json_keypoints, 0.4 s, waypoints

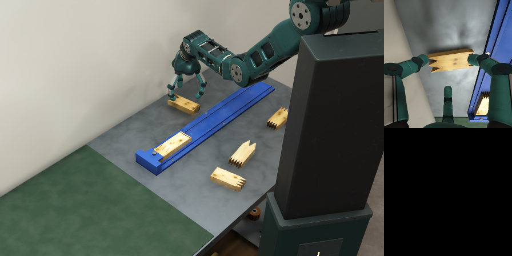R 570 206 58, -3 7 -100, -100 -9 3, 83, tips 0 -49 153, 43 25 153, -43 25 152. Base. Camera -943 503 1193, 75 -16 -64, -19 -98 3
{"arm": {"points": [574.2, 197.3, 178.1, 621.3, 210.4, 57.0, 518.9, 201.2, 59.9], "thumb": [0.0, -49.5, 152.6], "index": [43.1, 24.9, 152.6], "middle": [-43.3, 25.0, 152.2]}, "base": [0.0, 0.0, 0.000]}

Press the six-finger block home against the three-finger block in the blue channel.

{"arm": {"points": [575.9, 202.3, 165.5, 626.0, 215.0, 45.6, 526.0, 189.3, 45.5], "thumb": [0.0, -49.6, 152.5], "index": [43.7, 25.0, 152.6], "middle": [-43.1, 24.7, 152.2]}, "base": [-0.2, 0.0, 0.000]}
